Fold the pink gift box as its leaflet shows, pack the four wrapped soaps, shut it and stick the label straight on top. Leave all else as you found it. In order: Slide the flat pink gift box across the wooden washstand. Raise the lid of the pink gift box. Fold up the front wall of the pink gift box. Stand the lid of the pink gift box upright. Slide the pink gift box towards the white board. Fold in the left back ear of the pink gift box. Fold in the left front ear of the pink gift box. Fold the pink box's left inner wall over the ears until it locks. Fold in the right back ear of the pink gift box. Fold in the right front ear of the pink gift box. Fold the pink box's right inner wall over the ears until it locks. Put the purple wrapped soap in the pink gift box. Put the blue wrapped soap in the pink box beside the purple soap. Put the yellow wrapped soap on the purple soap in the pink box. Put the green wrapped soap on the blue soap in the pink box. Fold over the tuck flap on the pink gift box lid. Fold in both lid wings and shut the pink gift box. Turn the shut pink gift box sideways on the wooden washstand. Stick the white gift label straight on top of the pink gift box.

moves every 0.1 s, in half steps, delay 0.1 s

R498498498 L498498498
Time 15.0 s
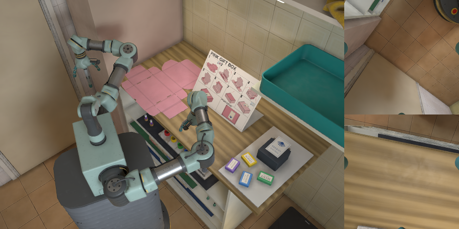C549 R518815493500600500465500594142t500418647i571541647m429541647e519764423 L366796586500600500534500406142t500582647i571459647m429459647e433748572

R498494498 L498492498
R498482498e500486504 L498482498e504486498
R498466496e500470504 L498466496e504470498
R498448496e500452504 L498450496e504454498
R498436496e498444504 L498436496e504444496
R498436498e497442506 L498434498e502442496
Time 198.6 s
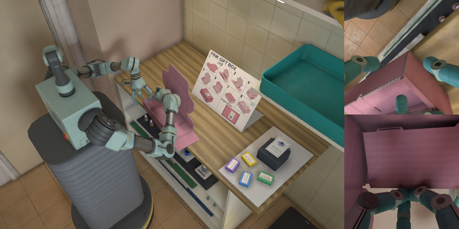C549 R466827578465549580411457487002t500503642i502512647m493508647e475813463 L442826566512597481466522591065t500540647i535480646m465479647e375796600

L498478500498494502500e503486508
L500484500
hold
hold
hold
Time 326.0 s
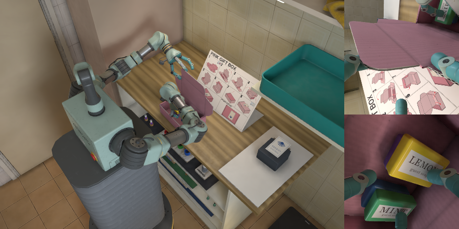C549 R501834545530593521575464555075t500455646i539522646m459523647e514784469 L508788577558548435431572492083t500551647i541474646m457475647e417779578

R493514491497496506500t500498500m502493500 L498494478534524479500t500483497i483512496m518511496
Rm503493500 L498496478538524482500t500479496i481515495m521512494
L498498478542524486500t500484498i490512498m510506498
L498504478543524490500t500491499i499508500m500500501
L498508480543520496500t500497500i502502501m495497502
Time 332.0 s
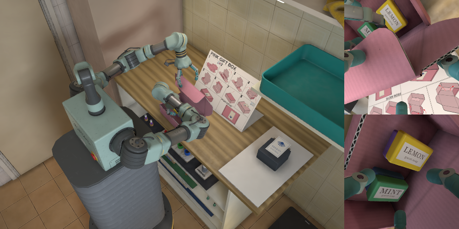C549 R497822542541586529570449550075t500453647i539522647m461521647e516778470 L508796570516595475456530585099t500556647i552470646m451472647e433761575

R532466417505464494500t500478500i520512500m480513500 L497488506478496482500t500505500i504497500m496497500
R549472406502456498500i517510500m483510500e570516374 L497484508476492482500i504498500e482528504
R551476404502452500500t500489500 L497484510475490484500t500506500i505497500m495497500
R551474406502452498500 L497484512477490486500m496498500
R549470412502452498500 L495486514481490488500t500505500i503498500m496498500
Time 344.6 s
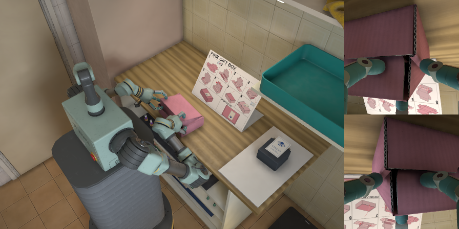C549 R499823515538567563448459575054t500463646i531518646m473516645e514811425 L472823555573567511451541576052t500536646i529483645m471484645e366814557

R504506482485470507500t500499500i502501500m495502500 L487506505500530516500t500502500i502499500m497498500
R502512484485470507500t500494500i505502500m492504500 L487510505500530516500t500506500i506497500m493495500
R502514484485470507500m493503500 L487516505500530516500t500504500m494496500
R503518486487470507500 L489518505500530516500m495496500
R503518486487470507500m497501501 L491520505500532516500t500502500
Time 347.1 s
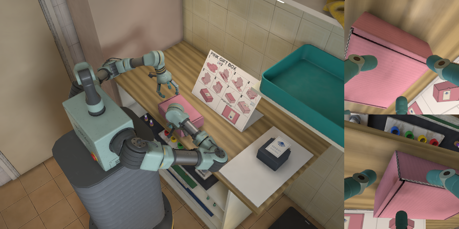C549 R498823507511593536455472585073t500455646i538522646m462522647e533784431 L485815568523597489500512599072t500544646i538478646m462478647e405780581

R498490500480540516500 L562520550519528528500
R496490500478540516500 L552518541518524524500
R498488498478540516500 L534512527512516517500
R496488498480540516500 L517506514
R496488498481540514500 L504500504504502502500
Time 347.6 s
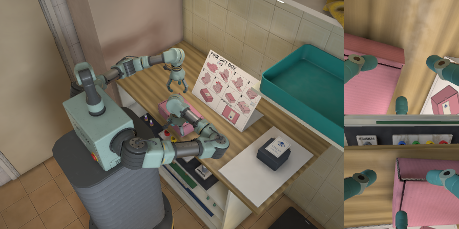C549 R498822507509598518485483597073t500455646i538522646m462522647e535774441 L497819578501600498519501598072t500544646i538478646m462478647e427774575

R496490498481540514500
R496490500481536514500
R498492498483532512500
R500492500489522509500
hold
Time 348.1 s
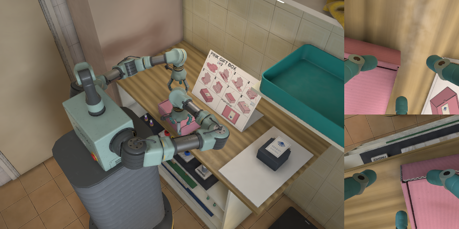C549 R497820506502600502514497599073t500455646i538522646m462522647e535765446 L498820579500600500520500598072t500544646i538478646m462478647e428773574

hold
hold
R498498498500500500500
hold
R498508496e496518498 L500506498
R500522496e492532497 L502520496500502500500
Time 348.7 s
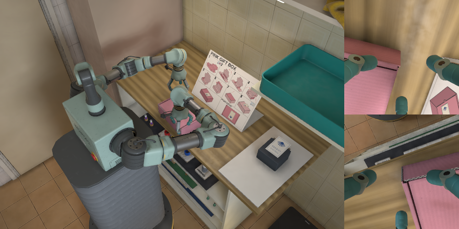C549 R497820506500600500519500598073t500455646i538522646m462522647e535764447 L498820579500600500520500598072t500544646i538478646m462478647e428773574

R500542496500502500500 L503542494
R502560498 L501558494
R502562502 L499562492
R501554508 L497552488
R509534507500494500500 L492534483502494500500
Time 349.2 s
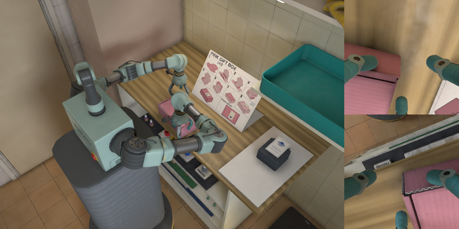C549 R498829506500600499520501598073t500455646i538522646m462522647e533772446 L498829578500600500520500598072t500544646i538478646m462478647e429779572

R522516498500486498500 L484516482500486500500
R541504490502474498500 L476502478500474500500i501499501
R558498483502464498500e506518462 L468498473500464498500
R568498482502458500500 L465496465500458500500i500497501
R572498485500456500500i497500500 L463498462500456500500e473510509
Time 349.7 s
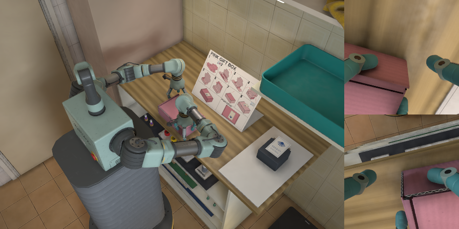C549 R505833506500600500504500600074t500455646i541522646m462522647e533777443 L494834574500600500505500600073t500544646i539480647m461478647e425782572

R573498489500456500500 L466498459500456500500i500497500
R571498493500456500500i497501500 L466498457500454500500m501499500
R569498496500456498500i496501500 L468496453500454500500m502499500
R566498500500456498500 L469496449498454502500i500497500
R564498502500454498500i496501500 L473496445498456500500
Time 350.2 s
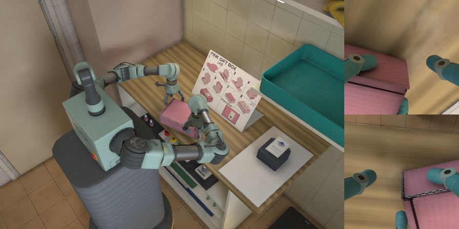C549 R520833505499600500472500596074t500455646i540522647m462522647e534779436 L487834566500600501472500596074t500544646i539478647m460478647e418783575

R564498506500454500500i496501500 L473498443498456500500i499498500
R559498510500454500500 L477498442500456500500m502499500
R559498514500456498500 L480496440500454500500
R557498517502456498500e490512523 L484496436500454500500
R554498519502456498500e487512529 L486498434500454500500
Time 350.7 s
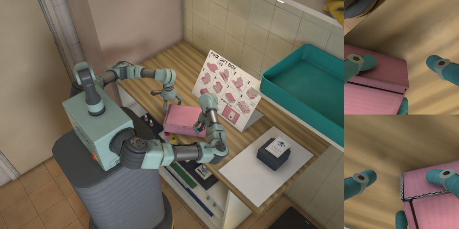C549 R532833507499600499445500583073t500455646i538522647m462522647e534780436 L483834555500600501445500584074t500544646i539477647m461478647e416781577

R552498523502456500500e485510535 L490498433500456502500
R550496525500456498500 L493496431498456502500i499499499m503498499
R548498527500456498500 L499496430498456500500
R546498528500454498500 L500498432498454500500e536500483
R543498532500454500500 L507496430500454500500i498500500m503498500e542500478
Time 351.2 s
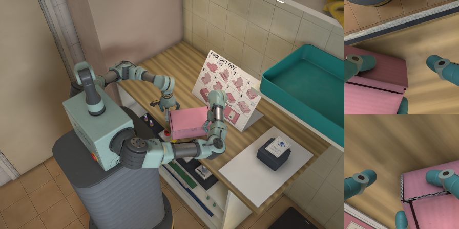C549 R545834512500600500419500558072t500455646i537522647m462522647e531781442 L481834540500600500419500559074t500544646i539477646m461478646e421779576

R543496534500456500500i499502500 L511496431500454500500
R541496538502456498500 L519496429500456500500
R538496540502456498500 L523498432500456500500
R533498537502458498500i499501500 L524498438500460500500i498500500
R525496531500464498500 L523496448500464500500
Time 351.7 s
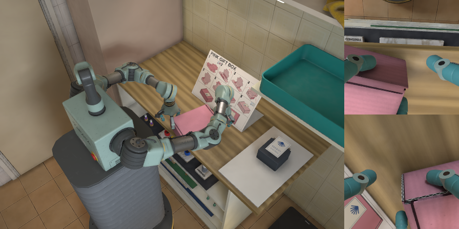C549 R554834521499600500404500529073t500455646i538523647m462522647e527778454 L485834525500600500404500529073t500544646i539477646m461478646e430778571

R520496520500476498500 L513494465500476500500
R517490510500486498500 L500490482i498500500
R514470501 L490470495500496498500m503498500
R506440497i500499500 L490442499e505462513
R500412496i501499500 L494414499i500501500e511442515
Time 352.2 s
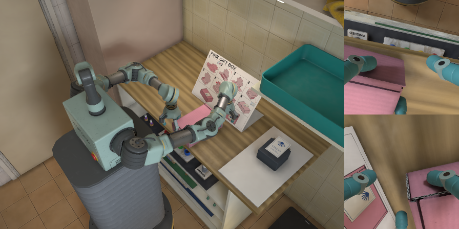C549 R559832525500600499401500514073t500455646i537523647m462522647e524773462 L486831520500600500401500515072t500544646i537477646m463476646e436776568

R496400496i500498500m501500500 L496402498t500499500i500501500m501502500
R483412488505506507500t500509501i492495500m508495500 L478416516498504496500t500491500i493505500m507507500
R462432474514512517500t500512501i490494500m511494500 L450444543495510487500t500488500i490506500m509508500
R441452462521518528500t500512500i489494500m511494500 L421470571492516481500t500488500i490506500m510507500e379516569
R430460457525522533500t500513500i489493500m511494500 L408480582492518477500t500499500i498501500m501502500e348532572
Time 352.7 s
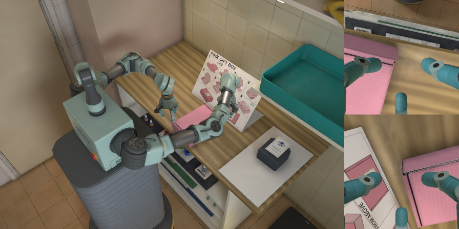C549 R556815522495600504402494518055t500465647i531518647m469518647e529767458 L482815524504600499402505518054t500535647i531482647m470482647e435763574

R427464461525522535500 L404482583492518475500t500493498i491506497m509506497e331536562
R431472469525522535500t500507498i492495497m509495497 L406482583492518475500t500496500i497502500m503502500e323532549
R440480480525522537500t500504500i496498500m503498500 L406482583492518475500t500493499i493505498m508504498e314526534
R453488489527522535500t500506498i493496497m507496497 L408482584492520477500t500487495i484509493m516509493e309520520
R462492494527522535500t500513495i484491493m515491493 L408482584492518475500t500498499i497502499m503502499e305504505
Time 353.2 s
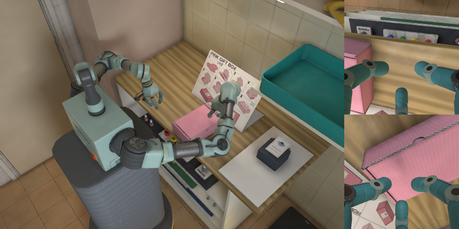C549 R541809516474593525410467530030t500477646i520511646m480512646e535774439 L462812541522597491408524530035t500527646i522487645m479487645e399770586

R466494499525520535500t500503499i496498499m504498499 L408482582492520475500t500504502i505497503m494497503
R464494499525520535500t500507498i492495497m508495497 L415484574492518477500
R464494501525522533500t500493504i509505505m492505505 L426484563494516481500
R462496500527522533500t500494503 L449488545497510486500
R464498503527522533500 L474492524499506492500
